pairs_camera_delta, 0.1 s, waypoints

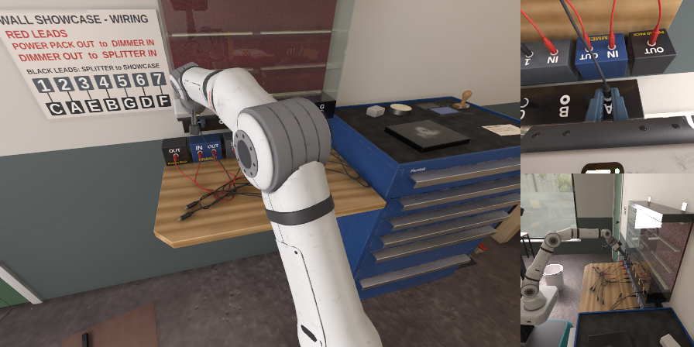R -201 -164 758, -15 24 96, -97 14 -18, 12. Base. Camera 480, 0 -81 -59

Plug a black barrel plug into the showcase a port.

position x=-3 y=-6 z=+7 rotation rx=+0.4 ry=-0.2 rz=+0.1 grip=-11 | base forward=-1 left=+0 turn_left=+0.0
